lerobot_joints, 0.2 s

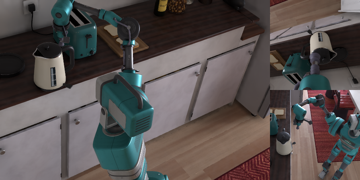R joints 12 136 10 79 -50 95 -135, 380 -378 1233, 4 -10 -99, 72 69 -4, 40. Torso joints 441. Camera -68 993 2303, 5 -74 -67, -98 -18 12
{"j1.pos": 12.1, "j2.pos": 136.1, "j3.pos": 10.1, "j4.pos": 78.7, "j5.pos": -50.4, "j6.pos": 95.3, "j7.pos": -135.3, "grip.pos": 100, "t1.pos": 441.3}

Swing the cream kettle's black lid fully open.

{"j1.pos": 2.9, "j2.pos": 137.4, "j3.pos": 10.8, "j4.pos": 68.9, "j5.pos": -50.2, "j6.pos": 92.4, "j7.pos": -132.5, "grip.pos": 100, "t1.pos": 441.2}
